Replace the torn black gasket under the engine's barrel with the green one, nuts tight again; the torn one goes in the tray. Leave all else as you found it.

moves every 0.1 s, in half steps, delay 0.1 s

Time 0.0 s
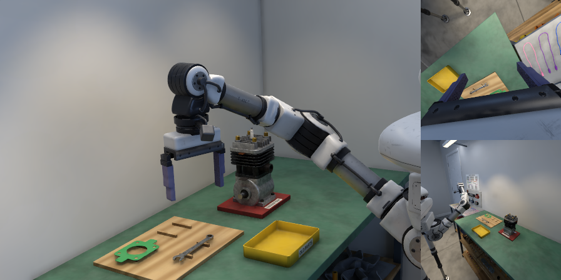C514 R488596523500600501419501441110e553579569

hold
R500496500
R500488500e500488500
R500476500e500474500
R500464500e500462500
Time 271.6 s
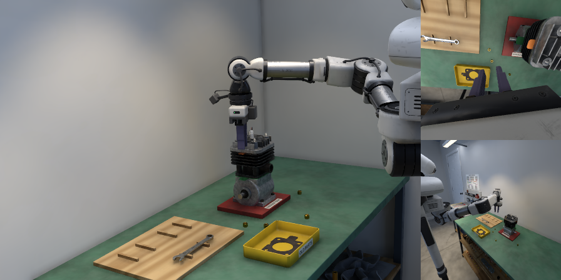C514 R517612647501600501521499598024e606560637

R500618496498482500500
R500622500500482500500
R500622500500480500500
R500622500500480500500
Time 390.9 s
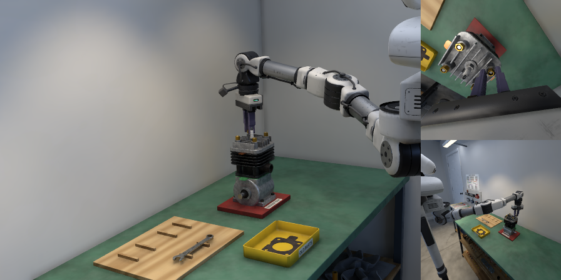C514 R526609702500600500443500582020e587568637

R500500500500380500500
R500500500500380498500
R500500500502382498500
R500500500500390500480
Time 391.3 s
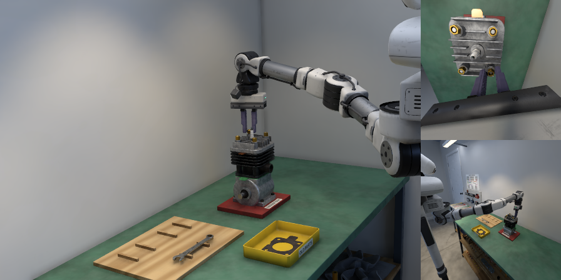C514 R526609702501600500400501509020e586568637

R500500500500428500500
R500500500
R500500500500496500500
hold
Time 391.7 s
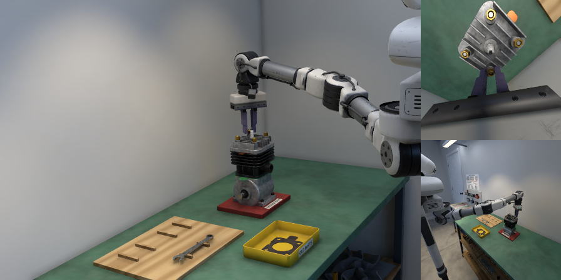C514 R526609702501600500406501467012e587568637

hold
hold
hold
R500500500500548500500
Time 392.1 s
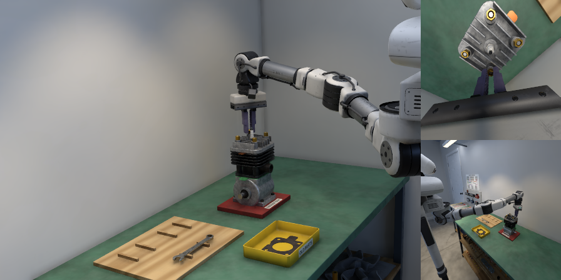C514 R526609702501600500406501467012e586568637

R500500500500598500500
R500500500500618500500
R500500500500618500500
R500500500500620500500
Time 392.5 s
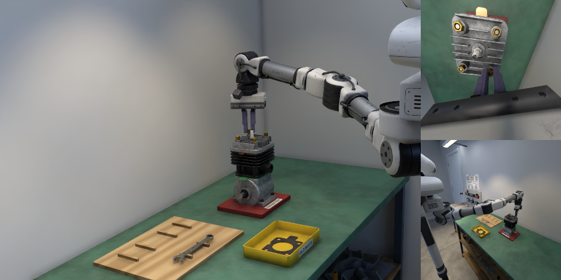C514 R526609702501600500409501542012e586568637

R500500500500620500500
R500500500500620502500
R500500500500620502500
R500500500500618500500
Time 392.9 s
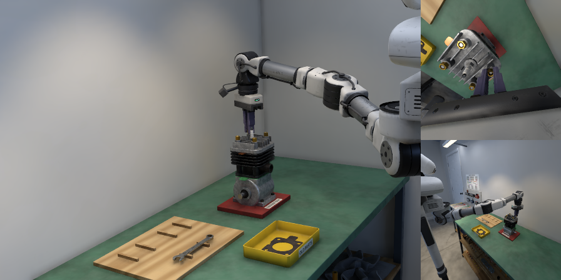C514 R526609702501600500475500597012e587567637

R500500500500618500500
R500500500500620500500
R500500500500620500500
R500500500500620502500
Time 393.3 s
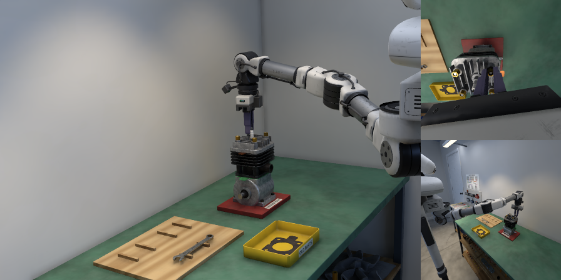C514 R526609702501600500557499582012e587567637

R500500500500620502500
R500500502500620500500
R500500500500620500500
R500500500500620500500
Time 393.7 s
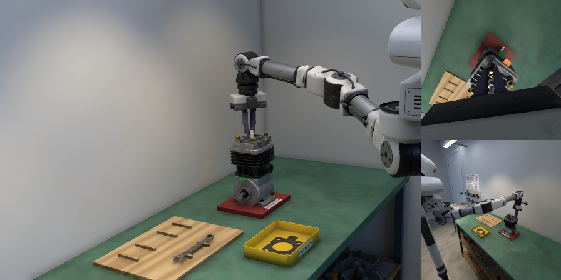C514 R526609702501600500600499508012e587566637

R500500502500618500500
R500500502500618500500
R500500502500620502500
R500500500500620502500
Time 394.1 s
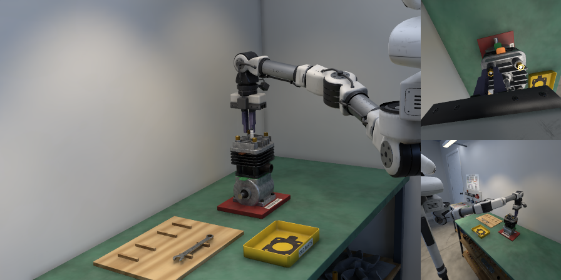C514 R526610702501600500571500429012e587565637

R502500500500620500500
R502500500500620500500
R502500500500612500510
R502500500500572500508
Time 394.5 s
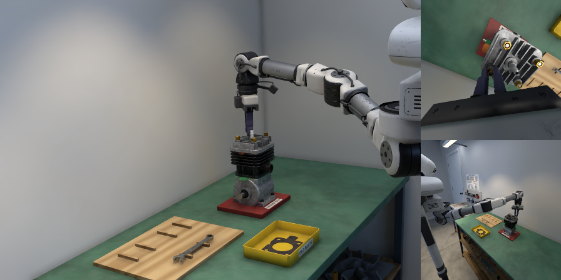C514 R526610702501600500493500400012e587564636

hold
hold
hold
hold
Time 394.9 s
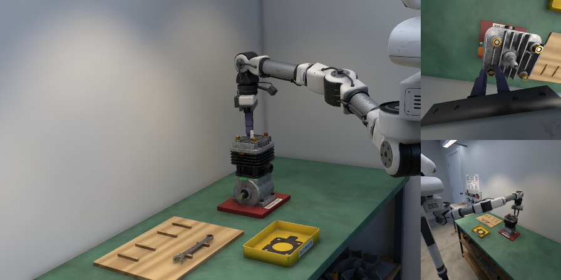C514 R527609702501600500481501402020e587564636

R498500500500492500500
R498500500500452500500
R500500500500408500500
R500500500500386500500
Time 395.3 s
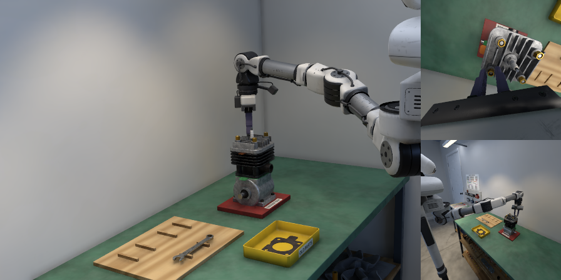C514 R526609702501600500515500401020e587565637

R500500500500380500500
R500500500500380500500
R500500500500380500500
R500500500500380500500
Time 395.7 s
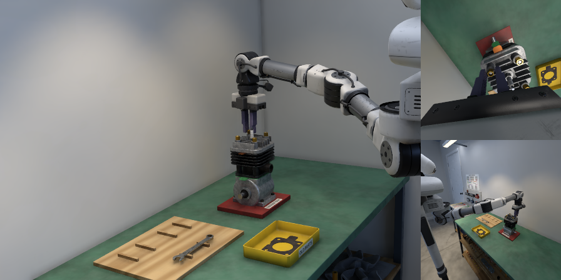C514 R527610702500600500585499448020e587566637

R500500500502380500500
R500500500502380500500
R500500500500380500500
R498500500500382498500
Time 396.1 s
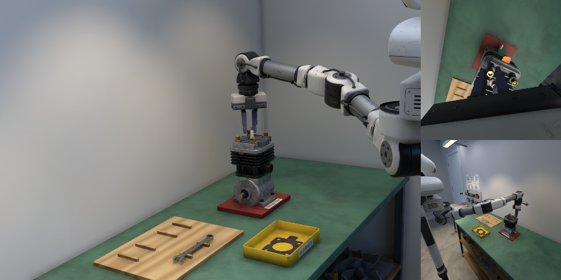C514 R527609702500600500595500532020e587566637

R500500500500382500500
R500500500500380500500
R502500502500380500500
R500500500500380500500
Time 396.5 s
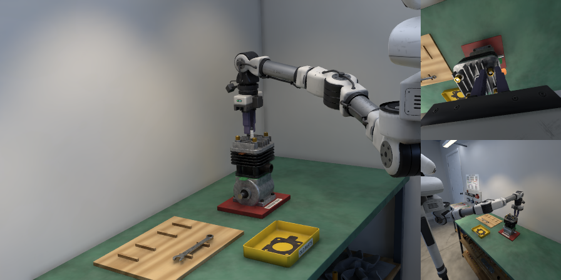C514 R527609702501600500536500593020e587567637

R500500500500380500500
R500500500502380500500
R500500500502382500500
R500500500500382500500
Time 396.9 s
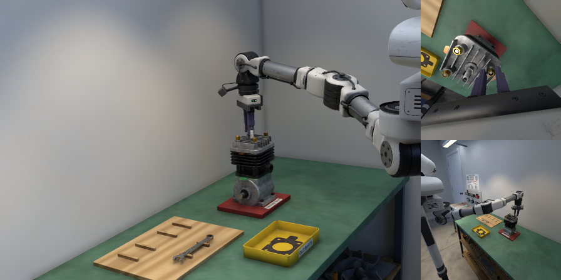C514 R527610702501600501452500588020e587568637

R498500500500380500500
R498500500500380500500
R500500500500380498500
R502500500500380498500
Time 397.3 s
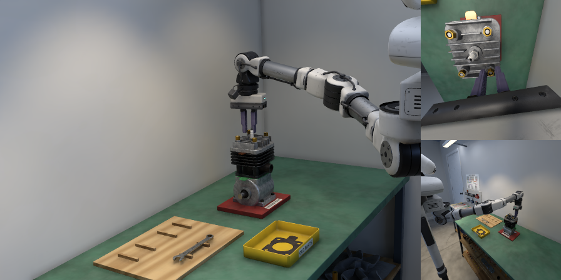C514 R526609702501600500402501520020e587568637

R500500500500388500480
R500500500500430500500
R500500500500474500500
hold
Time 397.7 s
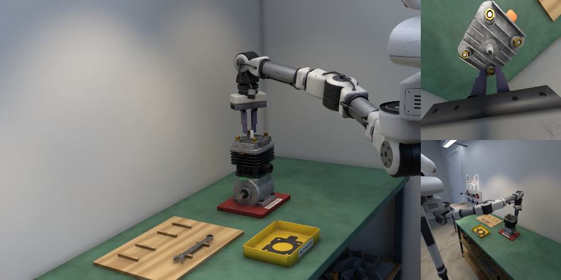C514 R526609702501600500406501467014e587568637

hold
R502500500500500500500
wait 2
R500500500500548500500
R500500500500598500500
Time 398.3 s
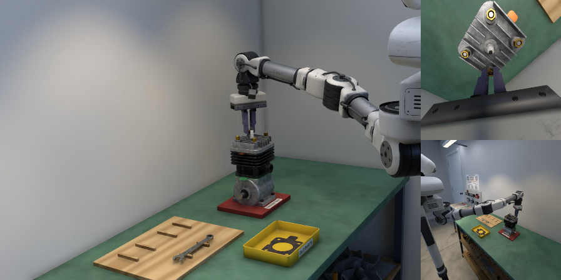C514 R526609702501600500405501470012e587568637

R500500500500618500500
R500500500500618500500
R500500500500620500500
R500500500500620500500
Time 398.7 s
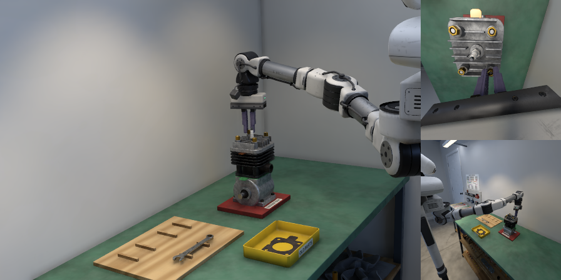C514 R526610702501600500414501552012e586568637

R500500500500620502500
R500500500500620502500
R500500500500620500500
R500500500500620500500
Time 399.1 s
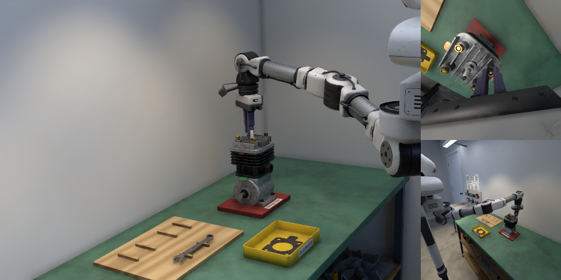C514 R526610702501600500485500599012e587567637

R500500500500620500500
R500500500500618500500
R500500500500618502500
R500500502500620502500
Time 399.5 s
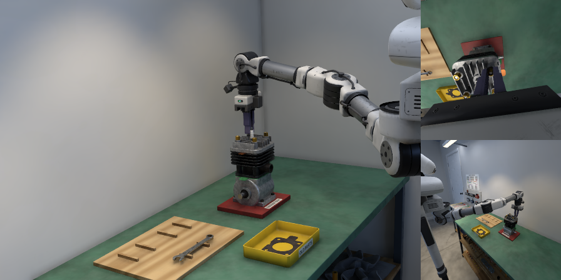C514 R526610702501600500566499575012e587567637

R500502502500620500500
R500502500500620500500
R500502500500620500500
R500502502500620500500
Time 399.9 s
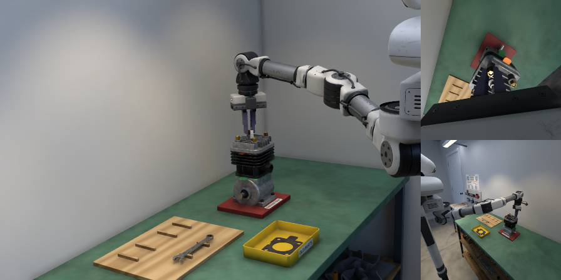C514 R526610702501600500600499498012e587566637

R500502502500620500500
R500502502500620500500
R500502500500620502500
R502502500500618502500
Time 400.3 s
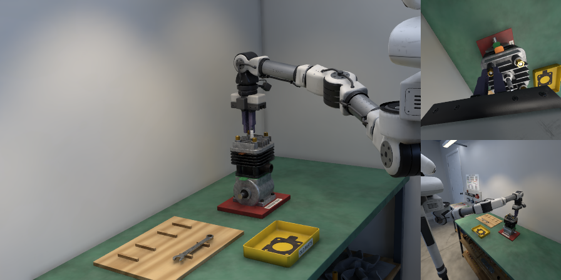C514 R526610702501600500562500422012e587565637

R502502502498618500500
R502502500498612500510
R500500500500572500508
R502500500500528500500
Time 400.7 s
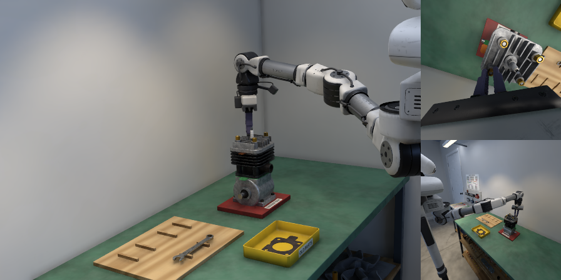C514 R526610702500600500486500401012e587565636

hold
R500500500500492500500
R498500500500450500500
R498502500500406500500
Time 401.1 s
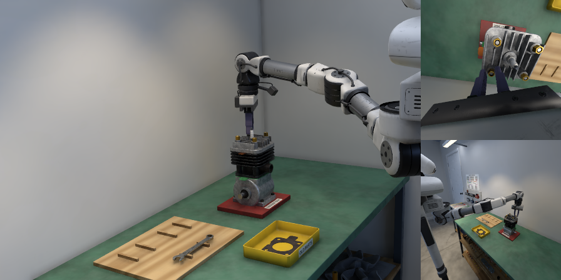C514 R527610702501600500487500401020e587565637

R500502500500384500500
R500500500500382500500
R500498500502382500500
R500498500502380500500
